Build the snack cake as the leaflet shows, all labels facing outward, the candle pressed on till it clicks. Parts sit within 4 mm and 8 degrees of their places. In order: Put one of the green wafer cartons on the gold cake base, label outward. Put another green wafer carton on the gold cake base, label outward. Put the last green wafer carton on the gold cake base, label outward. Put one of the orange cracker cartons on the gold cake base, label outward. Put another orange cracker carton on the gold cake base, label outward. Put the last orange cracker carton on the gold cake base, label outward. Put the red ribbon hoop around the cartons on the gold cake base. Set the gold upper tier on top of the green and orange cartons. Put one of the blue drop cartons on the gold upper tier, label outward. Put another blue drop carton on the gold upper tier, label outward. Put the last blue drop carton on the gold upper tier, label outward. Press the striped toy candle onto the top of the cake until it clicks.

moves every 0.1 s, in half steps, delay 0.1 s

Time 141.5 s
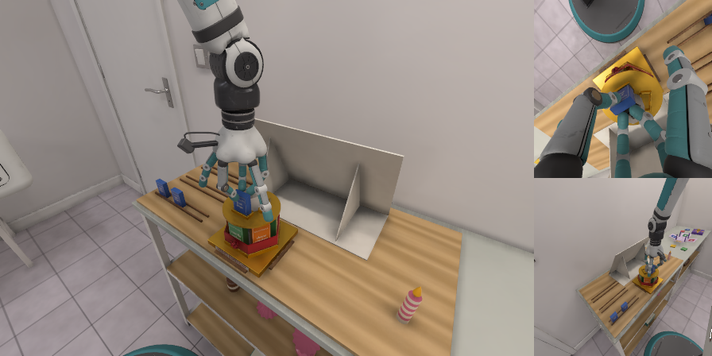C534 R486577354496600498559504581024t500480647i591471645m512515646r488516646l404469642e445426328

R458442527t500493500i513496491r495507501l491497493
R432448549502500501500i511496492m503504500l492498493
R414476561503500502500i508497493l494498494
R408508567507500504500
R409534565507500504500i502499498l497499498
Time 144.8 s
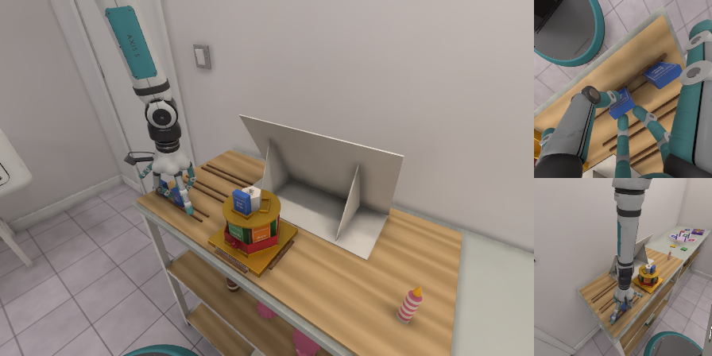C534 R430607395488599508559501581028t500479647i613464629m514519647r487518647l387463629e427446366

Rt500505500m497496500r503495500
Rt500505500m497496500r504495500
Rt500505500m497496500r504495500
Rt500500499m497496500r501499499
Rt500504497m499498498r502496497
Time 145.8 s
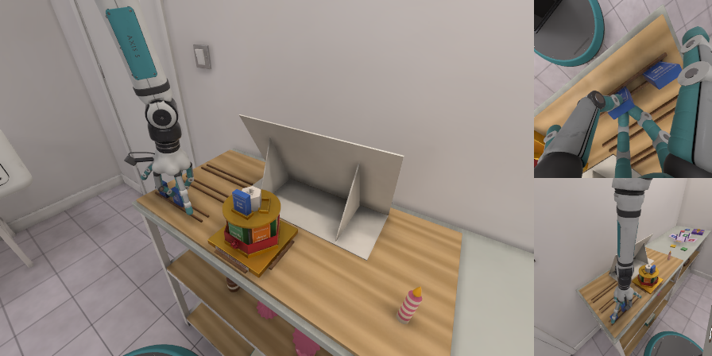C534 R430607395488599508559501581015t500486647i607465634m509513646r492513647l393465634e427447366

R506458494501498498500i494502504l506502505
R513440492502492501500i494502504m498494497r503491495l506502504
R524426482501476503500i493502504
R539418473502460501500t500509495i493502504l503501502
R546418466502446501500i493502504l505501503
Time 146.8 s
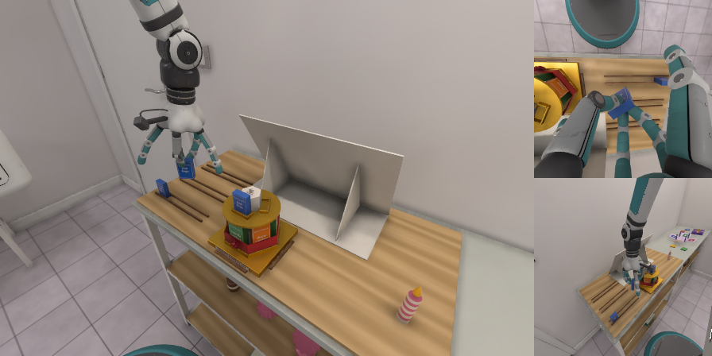C534 R448572381482598499491500600015t500486647i590471645m509513646r491512647l406469643e428423341

R560446446498436503500
R562450445498436503500
R565454445498436503500
R570460445498436503500
R576470450496436502500
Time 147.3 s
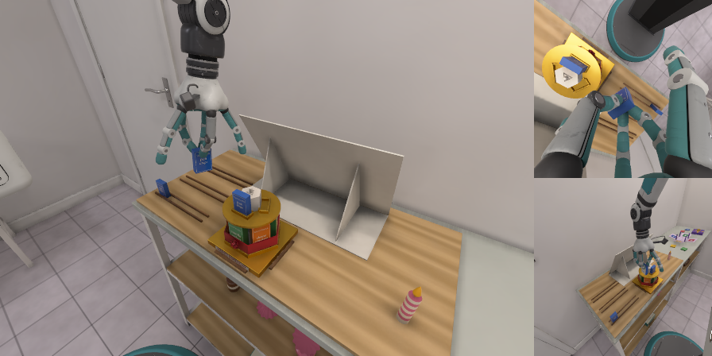C534 R465558366484598487435499576015t500486647i589471645m509513646r491512647l410471645e429418330

R583480457497434501500
R589494467497434501500
R589510477497438501500
R586526492497448501500
R579538504498460499500
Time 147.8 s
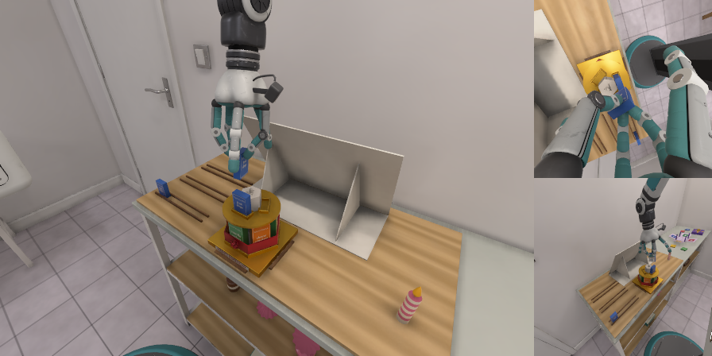C534 R489556357493597478404499527014t500486647i589471645m509513646r491512647l410471645e436420328

R555546507498476499500m500494498r501491496l501500500
R529552507
R508554503501498498500
R495552497
R493540496
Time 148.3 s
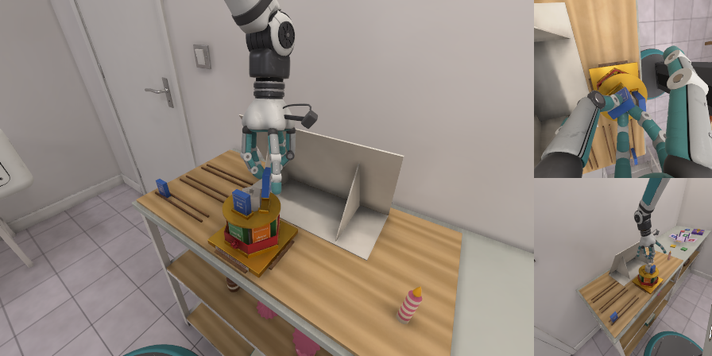C534 R500569358496597476401499512015t500485647i589471645m509513646r491512647l411471645e447431334

R495526497
R497512498
hold
hold
hold
hold
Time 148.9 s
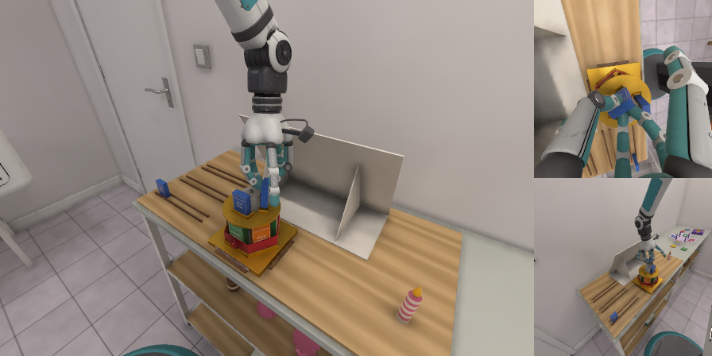C534 R499575358496597476401499512015t500485647i589471645m509513646r491512647l411471645e450434336

hold
R498498499
R497498501
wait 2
R499498497m501493498r501491496
hold
R496500499500498500500
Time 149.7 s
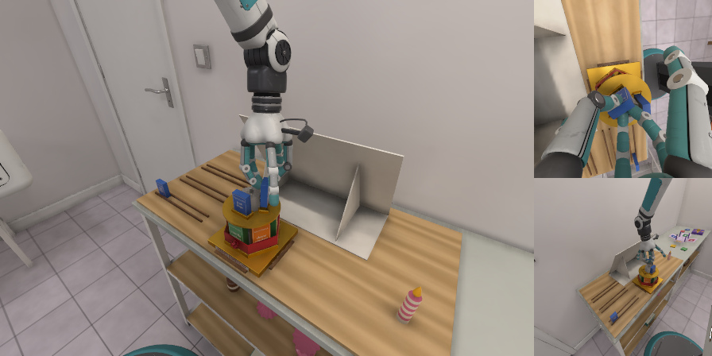C534 R499575358496597476401499512015t500485647i589471645m509513646r491512647l411471645e449434336

R494504501503496499500
R493506503
R493506500503498499500
R496506502
R501504506
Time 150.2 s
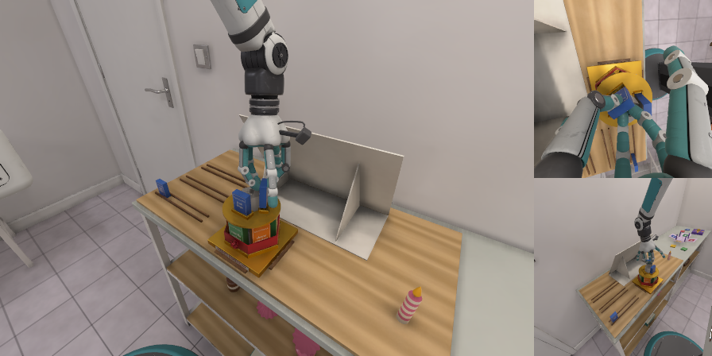C534 R498576359497597478400499509015t500485647i589471645m510513647r491512647l411471645e449434336

R503504507
R502506504
R499508497507498497500t500510494r500491496
R497508491513496494500
R494504487513498494500
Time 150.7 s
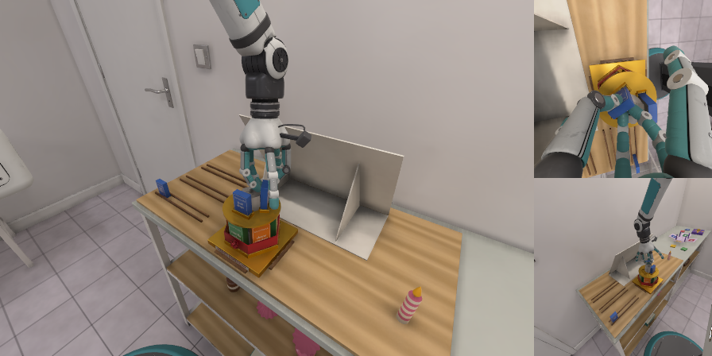C534 R498578360498598480400500509015t500485647i589471645m510512646r491512647l411471645e450435337

R494500487511498495500
R496500492507498497500
hold
hold
hold
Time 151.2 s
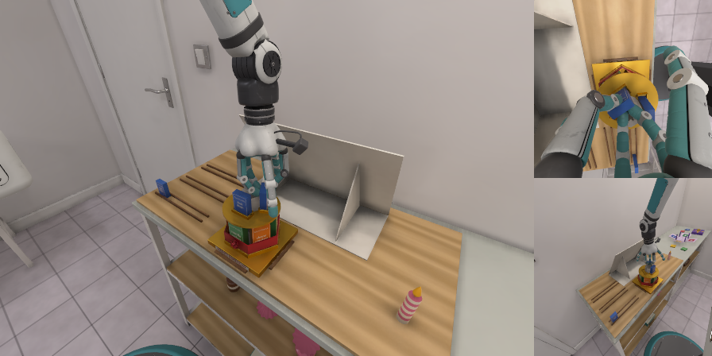C534 R497579358502599488400503507014t500485647i589471645m510512646r491511647l411471645e449432334

hold
R499496497t500505498m500497499r500496499
R499494497t500501500m500499500r501500500
Rt500499500m501500500r500500499
Rm501501499r499500499
R498498499t500500499m501501500r498500500
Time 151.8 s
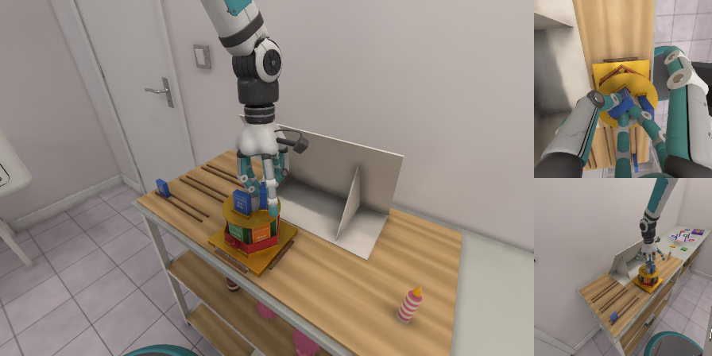C534 R497578358502599488400503507016t500483648i589471645m510513647r491513647l411471645e449432333

R498496499t500499499i502499499m501501500r498501500l498499499
R498492499t500495499i503499499m503504500r496505500l497499499
R498484499t500491499i512496493m505507500r495507500l487496493
R496466499t500490500i513496492m506509500r494509500l484495490
R486448503501504498500t500491500i513496491m506509500r494508500l486495490
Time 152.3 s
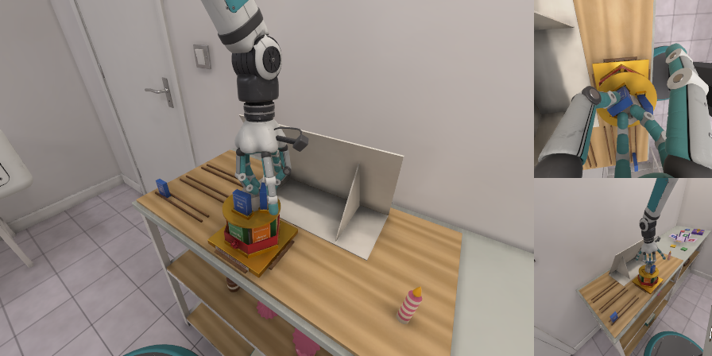C534 R497577358502599488400503507027t500478646i594470643m513517646r487517646l406470643e448431333

R460438514503518499500i512496491m504506500r496506500l489496492
R431440524503534499500i509497492l493497494
R416456533504552501500i506498495l495499496
R407478539506564502500
R407500544506568499500
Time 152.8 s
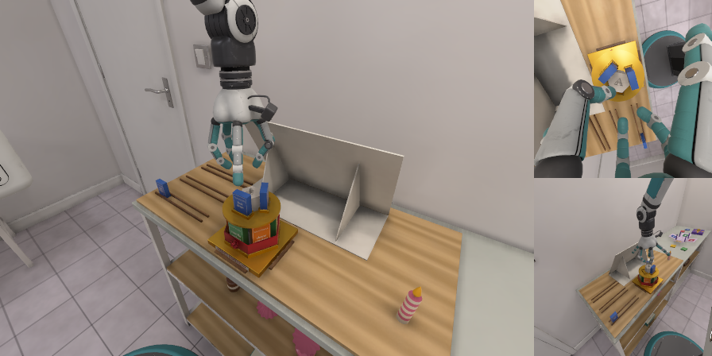C534 R484563364500599490405503532046t500469646i611464631m518525646r482525646l389464631e435421329

R410514546506570499500
R413526545506570499500
R415534545507570497500
R417542546505570496500
R422546547505568496500
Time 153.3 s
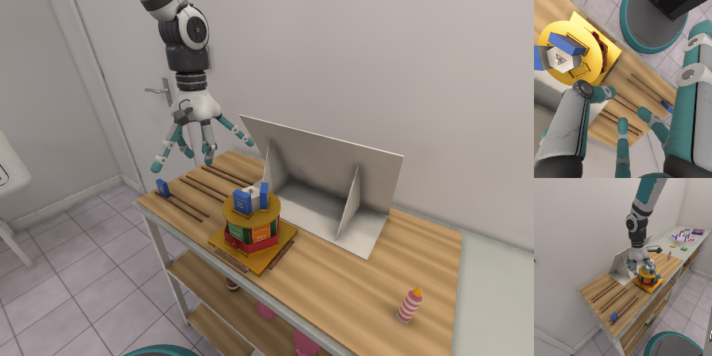C534 R459567377498600496445502583047t500469646i613464630m519525646r482525647l387464629e426419335

R424548546503568495500i500500499
R428550544503566495500
R433548544503564495500i501499499
R435548544503562495500i502499498
R436548542501560496500i504499496
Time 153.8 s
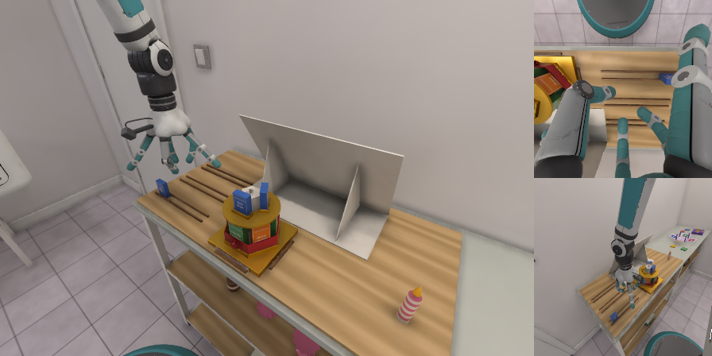C534 R438581390502600498506501600047t500469646i610464632m519525646r482525647l387464629e419427350

R436546542501560496500i502500498
R436544542501556496500i501500499
R438540540499542497500
R445534533501526498500
R461524522502514501500
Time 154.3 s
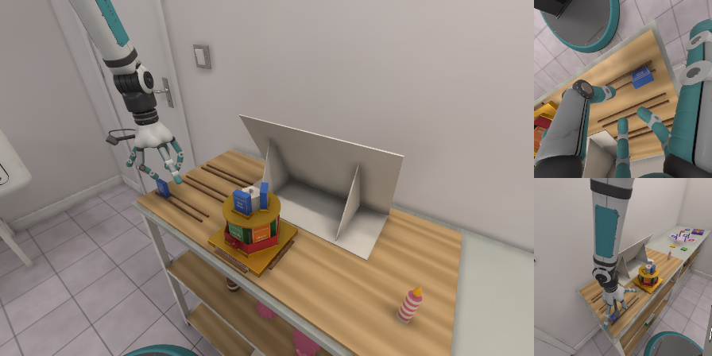C534 R420594402506600496554501584047t500469646i613464629m519525646r482525647l387464629e409438365

R479512510
R493502503
hold
R499498497
hold
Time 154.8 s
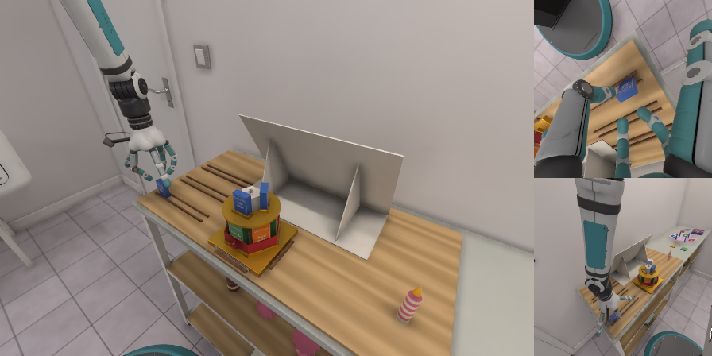C534 R414598406505600496559500581047t500469646i613464629m519525646r482525647l387464629e406442369

R501502498t500502500m499498500r502498500
R502510497t500504500m497497500r503496500
R504520498
R504532498t500504500m497497500r503496500
R504536498t500504500m498496500r503496500
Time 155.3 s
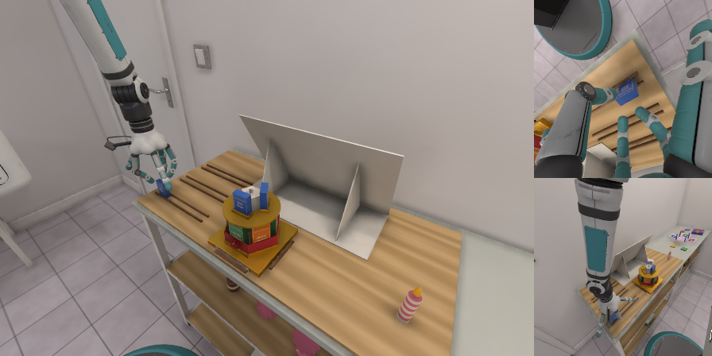C534 R415601406505600496559500581039t500473646i613464629m516523646r484522647l387464629e406444370

R502528497t500504500m498496500r503496500
R502516497t500504500m498496500r503496500
Rt500504500m497496500r503496500
Rt500504500m497496500r503496500
Rt500504500m497496500r503496500
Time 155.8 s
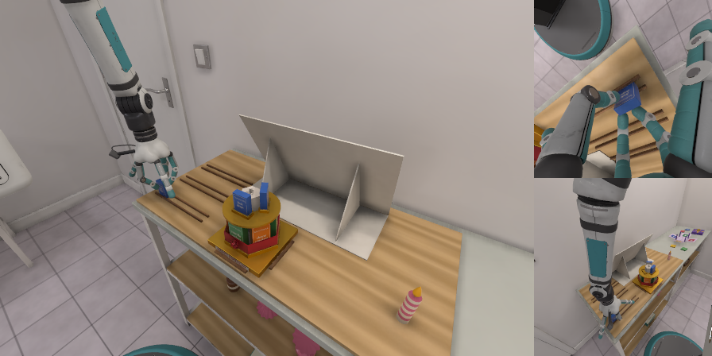C534 R415607406505600496559500581026t500479646i613464629m513517647r488516647l387464629e407449373

R499500497t500504500m497496500r503495500
Rt500504500m497496500r503495499
Rt500504500m497496500r504495499
Rt500499500m497496500r500499499
Rt500503498i499500501m498498498r502497498
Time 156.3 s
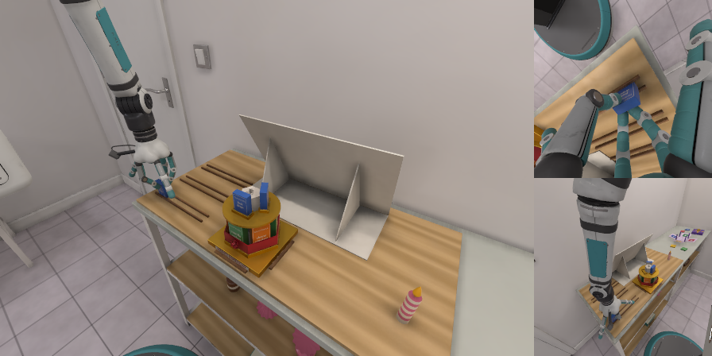C534 R415607406505600496559500581016t500483647i613464629m509513647r492512648l387464629e407449373

Rt500507496i496501504m498496496r503495496l503501503
R501494498t500510495i494502505m497495496r505493496l506501505
R501484498i494502505r504493496
R503470495i494502505l506502505
R507452493500502500500i494502505r503493496l506502505
